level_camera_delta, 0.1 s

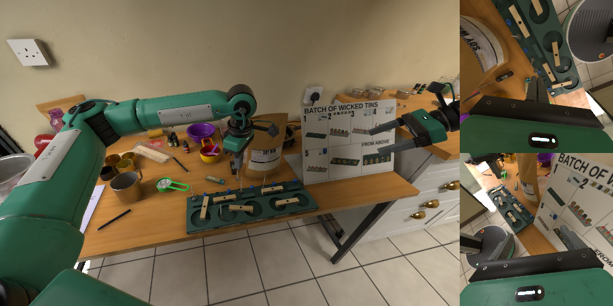R 449 300 443, -72 64 27, 35 0 94, 100. L 28 379 424, 0 100 0, -48 0 -88, 1. Base. Head 18 38. Camera 534, 0 62 79, 100 0 0

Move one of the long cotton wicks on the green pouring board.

R500501501 L491544501499500501499 B500500500 E499500
